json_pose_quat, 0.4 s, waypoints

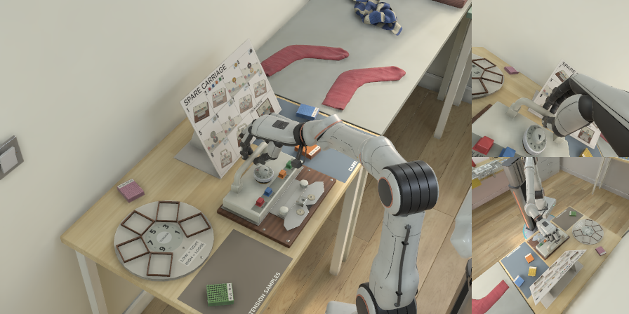R 455 -446 125, 34 -14 -93, 86 -36 37, 13, tips 21 49 176, 34 82 178, 9 83 177, -14 60 80, -31 59 72. Base. Camera 277 847 1391, 12 -71 -70, -98 -19 1
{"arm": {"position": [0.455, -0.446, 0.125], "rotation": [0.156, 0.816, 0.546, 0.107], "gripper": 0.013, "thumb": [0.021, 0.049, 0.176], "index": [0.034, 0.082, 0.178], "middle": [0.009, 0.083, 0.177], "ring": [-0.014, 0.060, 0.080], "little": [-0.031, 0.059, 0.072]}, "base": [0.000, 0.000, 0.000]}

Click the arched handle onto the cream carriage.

{"arm": {"position": [0.455, -0.445, 0.126], "rotation": [0.155, 0.816, 0.546, 0.106], "gripper": 0.025, "thumb": [0.021, 0.042, 0.176], "index": [0.034, 0.091, 0.179], "middle": [0.009, 0.091, 0.178], "ring": [-0.014, 0.059, 0.082], "little": [-0.031, 0.058, 0.075]}}
